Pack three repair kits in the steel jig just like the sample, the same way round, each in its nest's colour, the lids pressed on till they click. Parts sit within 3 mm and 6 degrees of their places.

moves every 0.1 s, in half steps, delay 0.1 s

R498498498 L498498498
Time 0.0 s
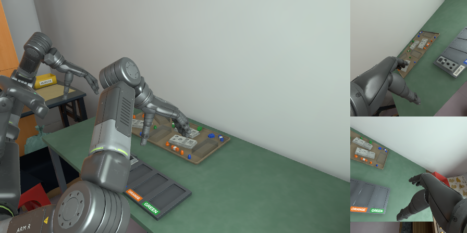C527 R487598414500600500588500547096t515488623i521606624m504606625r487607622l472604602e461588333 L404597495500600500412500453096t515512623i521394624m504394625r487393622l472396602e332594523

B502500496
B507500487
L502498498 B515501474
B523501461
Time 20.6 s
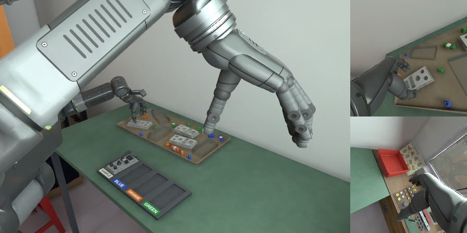C527 R524548333500600500599500487096t515488623i521606624m504606625r487607622l472604602e445537293 L448653554501600501464501407065t515493624i523414625m506414625r490460566l479461559e365621503

L500500498
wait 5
L502498498
hold
hold
hold
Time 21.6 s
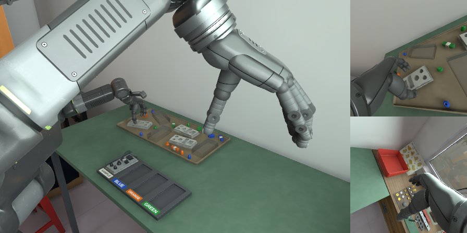C527 R524548333500600499599500487096t515488623i521606624m504606625r487607622l472604602e445537293 L448654554501600501464502407065t515493624i523414625m506414625r490460566l479461559e365621503

L502510502
L503524504500502502500
L500530502
L500524500
L500514498
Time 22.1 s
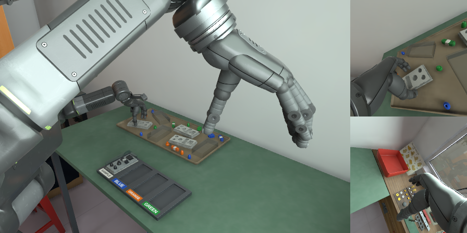C527 R524548333500600499599500487096t515488623i521606624m504606625r487607622l472604602e445537293 L448658555500600501463501407065t515493624i523414625m506414625r490460566l479461559e366622502

hold
hold
hold
Lt500493500i500506500m500506500
Lt500487500i500511500m500511500
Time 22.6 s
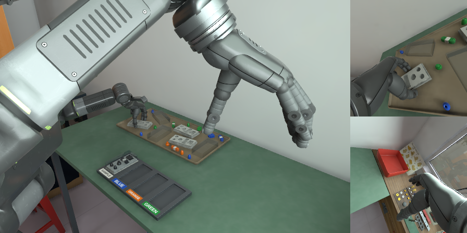C527 R524548333500600500599500487096t515488623i521606624m504606625r487607622l472604602e445537293 L448660555500600501463501407064t515493624i523414625m506414625r490460566l479461559e366622502

Lt500495500i500501500m500501500
Lt501492500i500503500m500503499r500499498l500500499
Lt501487499i500505500m500505499r500500497l500500497
Lt501486498i500508499m500507498r500500497l501500497
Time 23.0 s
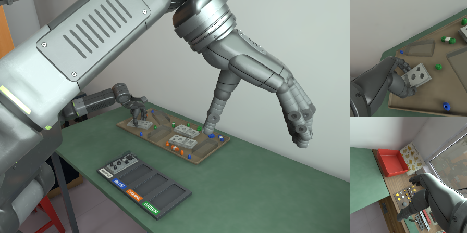C527 R524548333500600500599500487096t515488623i521606624m504606625r487607622l472604602e445537293 L448660555500600501463501407049t515484624i523420626m506420625r490460565l479461559e366622502

Lt501486498i500508499m500508499r500500497
Li499508499r500500497l501499498
L500490498r500500497l500500498
L500478498r500500497l500500498
L503454491500504498500r500500497l500500498
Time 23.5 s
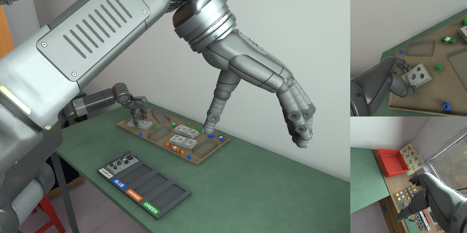C527 R524548333500600500599500487096t515488623i521606624m504606625r487607622l472604602e445537293 L448660555500600501463501407046t515483624i523421625m506421625r491460561l479460555e366622502

L508428476500510500500e495476519
L515424447500522500500t500486497r499499498l500499498e489474518
L527446408500538500500e483480507
L534476380498550500500e481490497
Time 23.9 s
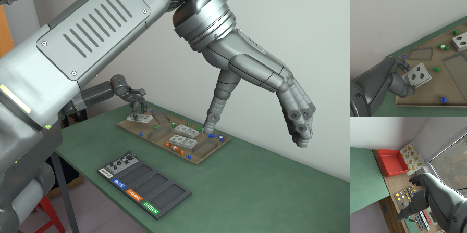C527 R524548333500600499599500487096t515488623i521606624m504606625r487607622l472604602e445537293 L449648550501600502457502410046t515483624i523421625m506421625r490460558l479460552e365619504

L538490370496556501500t501486498r500498499l500499499e487490498
L540498367496558501500e494492503
L540500367496558501500e504492510
L540500367498558500500e515490518
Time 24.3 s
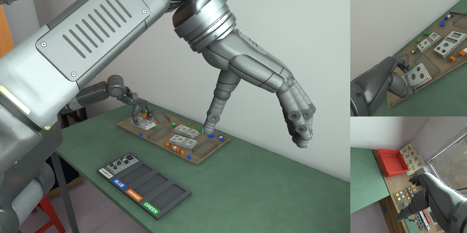C527 R524548333500600500599500487096t515488623i521606624m504606625r487607622l472604602e445537293 L456645526501600500427501431046t515483624i523421625m506421625r490458556l478459551e362617504

L540498367498558502500
L540500367496558503500
L540500367496558501500
L540498367496558501500
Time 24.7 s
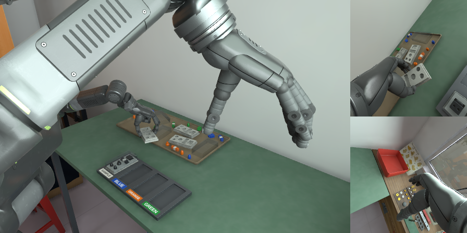C527 R524548333500600499599500487096t515488623i521606624m504606625r487607622l472604602e445537293 L464645499499600499406499465046t515483624i523421625m506421625r490458556l478459551e367615509

L542498367498558500500
L542498369498556502500
L542498367498558502500
L538498370498556502500
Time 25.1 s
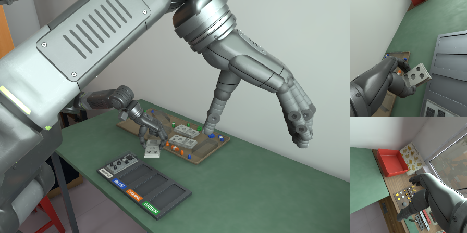C527 R524548333500600499599500487096t515488623i521606624m504606625r487607622l472604602e445537293 L472646473497600499400497504046t515483624i523421625m506421625r490458556l478459551e385614518

L536498378498554502500e626518490
L538498378498552502500e620548457
L539498373496554501500e616562433
L539504373498554500500e608558422
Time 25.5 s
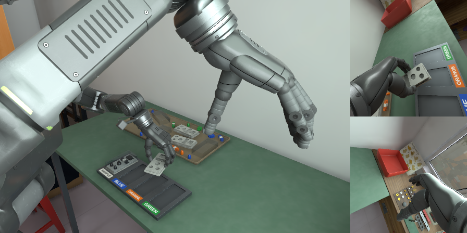C527 R524548333500600499599500487096t515488623i521606624m504606625r487607622l472604602e445537293 L480646448495600500409495541046t515483624i523421625m506421625r490458556l478459551e412617517

L532518393498546500500
L523530421498534500500
L511540458498518500500
L504538485
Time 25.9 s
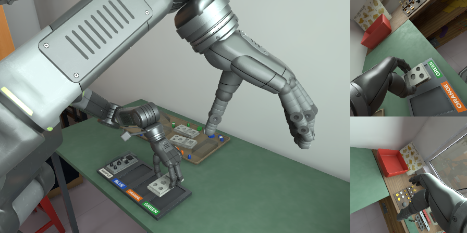C527 R524548332500600500599500487096t515488623i521606624m504606625r487607622l472604602e445537293 L486649427494600502427494568046t515483624i523421625m506421625r490458556l478459551e429626503

L500528498
L500514500
hold
hold
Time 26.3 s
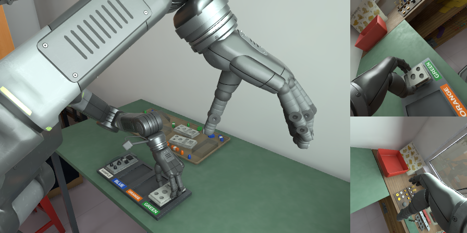C527 R524548333500600500599500487096t515488623i521606624m504606625r487607622l472604602e445537292 L487655425494600501429495570046t515483624i523421625m506421625r490458556l478459551e428628501

hold
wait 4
L498498500
L496498503
hold
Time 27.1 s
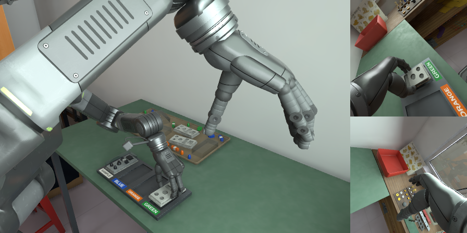C527 R524548333500600500599500487096t515488623i521606624m504606625r487607622l472604602e445537293 L487655425494600501428495570046t515483624i523421625m506421625r490458556l478459551e428628501

L498498500
hold
hold
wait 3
L494498499504502497500
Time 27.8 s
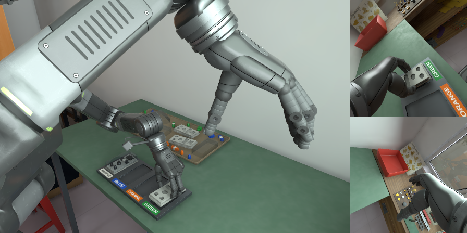C527 R524548333500600500599500487096t515488623i521606624m504606625r487607622l472604602e445537293 L487656425494600501428495570046t515483624i523421625m506421625r490458556l478459551e427628501

L492500499505502495500
L494502499
L496504501502500498500
L498506500
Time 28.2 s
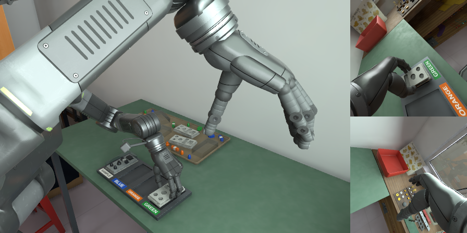C527 R524548333500600500599500487096t515488623i521606624m504606625r487607622l472604602e445537293 L486656425496600503429495570046t515483624i523421625m506421625r490458556l478459551e427628501

L498506500
L502504500
L506502499
L504502499499500494500
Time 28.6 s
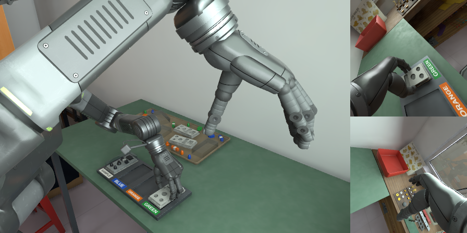C527 R524548333500600500599500487096t515488623i521606624m504606625r487607622l472604602e445537293 L486657425496600504429495570046t515483624i523421625m506421625r490458556l478459551e426628501

L498504500496500490500
L494504501496500489500
L494504501496500490500t502485497r500499499
L494502501
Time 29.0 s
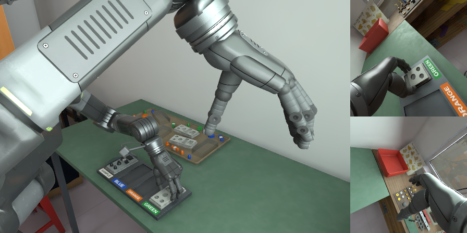C527 R524548333500600500599500487096t515488623i521606624m504606625r487607622l472604602e445537293 L487658425502600502429500570046t515483624i523422625m506422625r490458556l478459551e424628502

L496500501
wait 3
Lt500493499i500503500m500504499
Lt500501500i500501500m500501500
Li500499500m500499500
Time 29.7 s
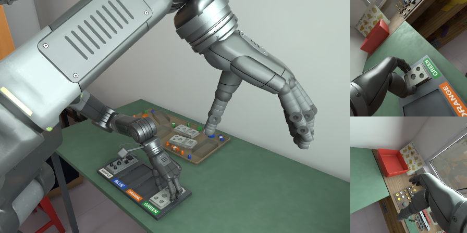C527 R524548333500600500599500487096t515488623i521606624m504606625r487607622l472604602e445537293 L486659425504600501429502570047t516483624i523421625m506421625r490457556l478459551e422628503

Lt500501500i500498500m500498500
Lt500501500i500497500m500497500
Lt500502500i500497500m500497500
Lt500508500i500493500m500493500r500502504l500500502
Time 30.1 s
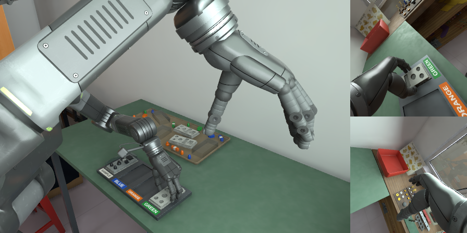C527 R524548333500600500599500487096t515488623i521606624m504606625r487607622l472604602e445537293 L486659425504600501429502570051t516485624i524419626m507419626r490457556l478459551e422628503

Li500495500m500495500r500501503l500501503
Lr500502507l501502506
Lr500500504
Lr500500502l500500503
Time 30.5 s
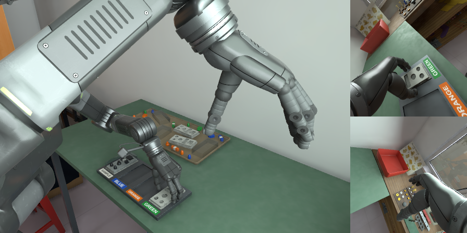C527 R524548333500600500599500487096t515488623i521606624m504606625r487607622l472604602e445537293 L486659425504600501429502570064t515492624i524413626m507413626r490459560l478460554e422628503

Lr500500502l500500502
L498492500
L498482500
L498462500r500500502l500500501
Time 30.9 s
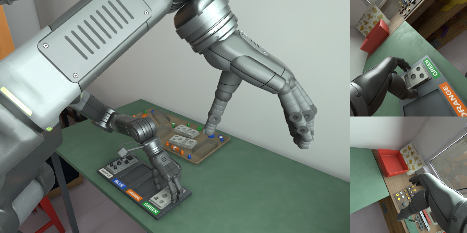C527 R524548333500600500599500487096t515488623i521606624m504606625r487607622l472604602e445537293 L486658425503600501429502570065t515493624i524413626m507413626r490459564l479461558e422628503

L498442498
L498436500
L498450500r500501501
L498470500
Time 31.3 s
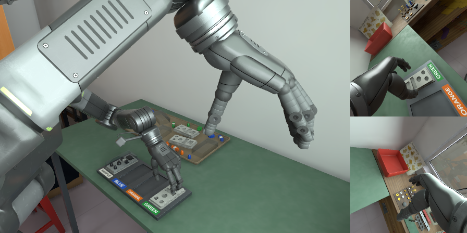C527 R524548333500600500599500487096t515488623i521606624m504606625r487607622l472604602e445537293 L486648425504600501429502570065t515493624i524413626m507413626r490459565l478461559e426627504

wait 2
L498498500
hold
Lt500496500i500502500m500503500
L498500511500496498500t500490500i500508500m500508500
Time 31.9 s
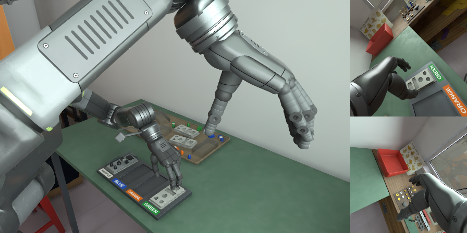C527 R524548333500600500599500487096t515488623i521606624m504606625r487607622l472604602e445537293 L486646425504600501429502570065t515493624i524413626m507413626r490460566l478460559e428626504

L495502527500488498500t499487500i500511500m500512500
L490504559500476500500t499488500i500511500m500512500
L485502590500466500500t500490500i500512500m500513500
L479500615498456500500t500492500i500506500m500506500e408448569
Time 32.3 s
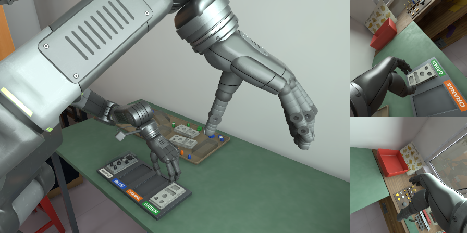C527 R524548332500600500599500487096t515488623i521606624m504606625r487607622l472604602e445537293 L485646433504600501421502562038t515479624i524426626m507427626r490460566l478460559e424624507

L478498628498450498500t500498501i500506500m500505500e394440565
L477498634500446498500t500498500e389442550
L479498634500448500500i500503499m500503499e389460527
L478498632500448500500t500498500i500501500m500501500
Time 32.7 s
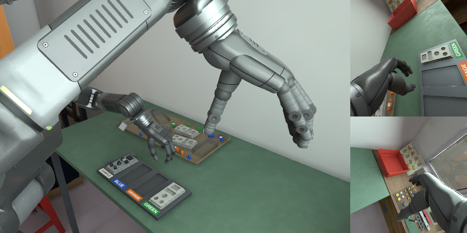C527 R524548333500600500599500487096t515488623i521606624m504606625r487607622l472604602e445537293 L481646459504600501405504531026t515474625i524433626m507434626r490460566l478460559e403613520

L479500634500446500500t500499500
L477500636502446500500m500499500
L477500636502446500500
L479500636502446500500
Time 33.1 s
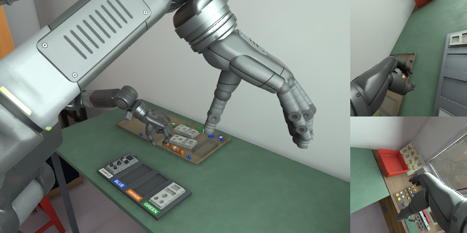C527 R524548333500600500599500487096t515488623i521606624m504606625r487607622l472604602e445537293 L477646486504600501400504495024t515473624i524433626m507434625r490460566l478460559e382611518

L479500634500446498500
L479500634500446498500
L477500636500446500500e479510481
L479500634502446500500e494508491
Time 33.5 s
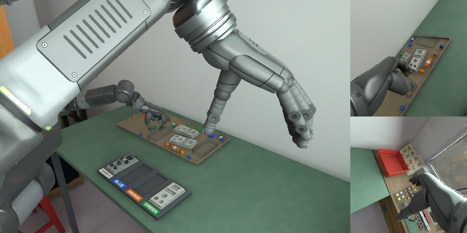C527 R524548333500600500599500487096t515488623i521606624m504606625r487607622l472604602e445537293 L472646513505600502409505459024t515473624i524434626m507433625r490460566l478460559e371614512

L480502631502446500500e503512493
L481512613500454498500e509514494
L486520594500462498500e509512494
L490530557502476500500
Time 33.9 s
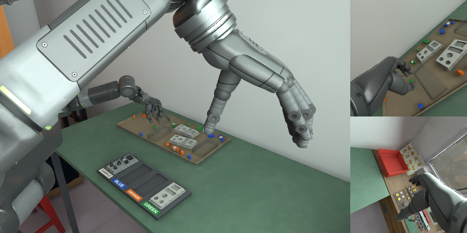C527 R524548333500600500599500487096t515488623i521606624m504606625r487607622l472604602e445537293 L468648538505600503427506431024t515473624i524434626m507433625r490460566l478460559e371616511

L496534525502488500500
L499530504
L500518498
hold
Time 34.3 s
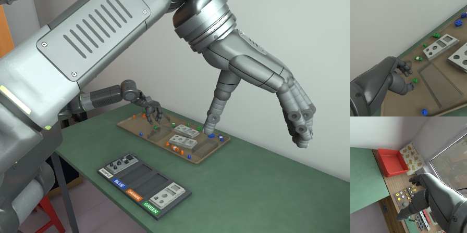C527 R524548333500600500599500487096t515488623i521606624m504606625r487607622l472604602e445537292 L468654544505600504433506426024t515473624i524434626m507433625r490460566l478460559e372618509

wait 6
L502498498
hold
hold
hold
L501510496
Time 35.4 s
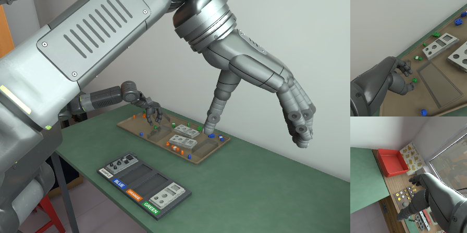C527 R524548333500600499599500487096t515488623i521606624m504606625r487607622l472604602e445537293 L468654544505600504433506426024t515473624i524434626m507433625r490460566l478460559e372619509

L501522496
L500528498
L500524500
L500514498
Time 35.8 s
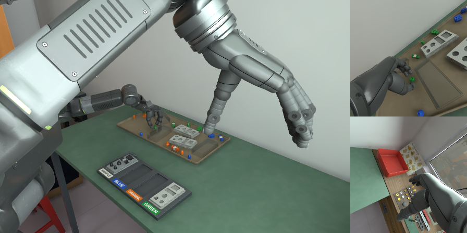C527 R524548333500600500599500487096t515488623i521606624m504606625r487607622l472604602e445537293 L468659544504600504433506426024t515473624i524434626m507433625r490460566l478460559e372620508

hold
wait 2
Lt500495500i500506500m500505500
hold
Lt500495500i500506500m500505500
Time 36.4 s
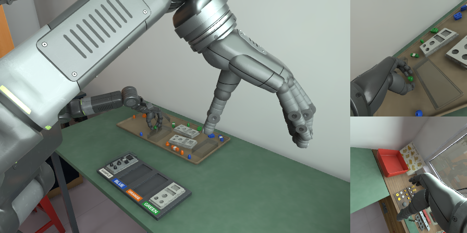C527 R524548333500600500599500487096t515488623i521606624m504606625r487607622l472604602e445537293 L468660543505600504433506426022t515472624i524435626m507435625r490460566l478460559e372621507

Lt500496500i500506500m500505500
Lt500496500i500506500m500505500
Lt500496500i500507499m500505500
Li500507499m500503500
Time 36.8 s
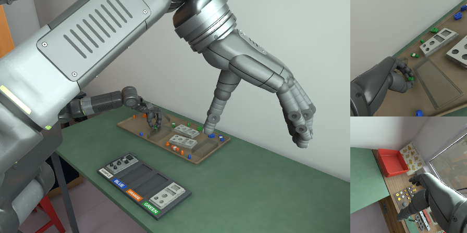C527 R524548333500600500599500487096t515488623i521606624m504606625r487607622l472604602e445537293 L468660543505600504433506426010t515466624i524442626m507441625r490460566l478460559e372621507

Lt500496499i499502499m500502499
Lt501491497i499502499m499503498r500500498l501500498
Lt501487495i499503498m499505497r500500497
L500492498t501492497i499502499m500504498r500500497l501500497
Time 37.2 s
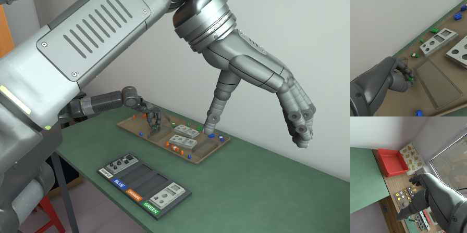C527 R524548333500600500599500487096t515488623i521606624m504606625r487607622l472604602e445537293 L468660543505600504433506426006t515465625i524446625m506442626r490460566l479461559e372621507

L500478498t500494498i499503499r500500497
L503454491500502502500r500500497l500500498
L504428479500508502500r500500497l500500498
L507426448498520502500e498470525
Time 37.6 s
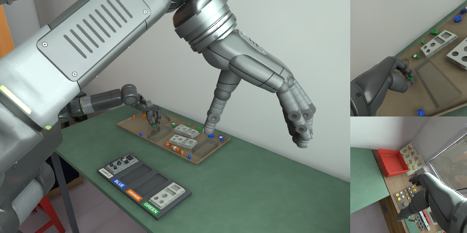C527 R524548333500600499599500487096t515488623i521606624m504606625r487607622l472604602e445537293 L468656543504600504433506426005t515464624i523446625m507442626r491460562l479460556e372619508

L513448409497536505500m499505497r500500497l500499498e496472521
L518474379495546507500t501492498m499506497l500499498e499480516
L519490367495550507500t501491497r499499498l500499498e507484515
L519498363495552507500t501490497i499503499e518484519
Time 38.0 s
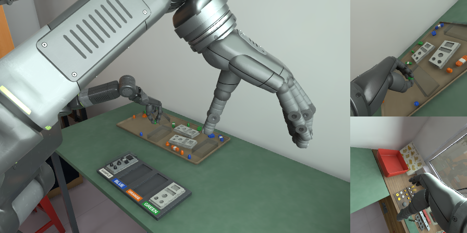C527 R524548333500600500599500487096t515488623i521606624m504606625r487607622l472604602e445537292 L470646527502600502419503442005t515464624i523446625m506442625r491460558l479460553e372614512

L519500363495552507500i499504499m500507497r500499499l500499499e528484523
L519498365495552507500t500490497i499505498m500508497r500499499l500499499e544482529
L521496364497552507500
L521498362497554507500
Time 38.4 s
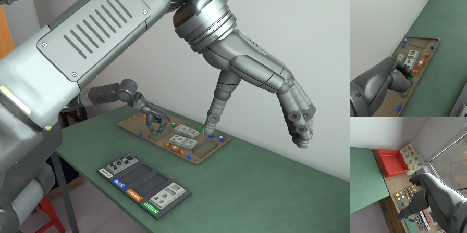C527 R524548333500600499599500487096t515488623i521606624m504606625r487607622l472604602e445537293 L474646500497600500404497474004t515463624i523447625m506442626r490459557l478458551e377611517

L521498364499552508500i499503499r500498499
L520498369499550508500
L518498383499544506500
L516498392499540506500e606498500
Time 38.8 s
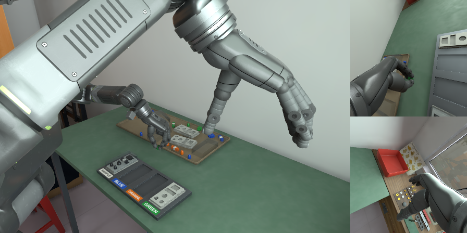C527 R524548333500600499599500487096t515488623i521606624m504606625r487607622l472604602e445537293 L477646476492600501400492506004t515463624i523447625m506442626r490458556l478458551e396606524

L516498394499540506500e595550465
L517498389501542504500e591580438
L518498379501546504500e598582420
L518498371503548506500
